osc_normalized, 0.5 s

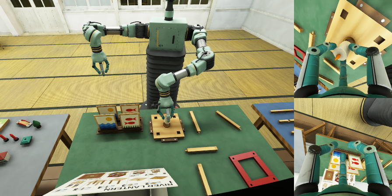R 441 -408 271, 0 0 -100, 0 100 0, 31, tips 0 -24 147, 20 12 146, -20 11 146. L 623 53 89, 35 20 -91, -24 -92 -30, 36, tips 0 25 146, 24 -14 146, -22 -12 146. Base. Camera 1188 10 763, -73 -11 -67, -15 99 0

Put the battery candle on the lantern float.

[0.000, 0.000, 0.000, 0.000, 0.000, 0.000, 0.56, 0.000, 0.000, 0.000, 0.000, 0.000, 0.000, 0.000, 0.000, 0.000, 0.005, 0.003, -0.101, 0.006, 0.015, 0.000, 0.71, 0.000, 0.000, 0.000, 0.000, 0.000, 0.000, 0.000, 0.000, 0.000, 0.000, 0.000, 0.000]
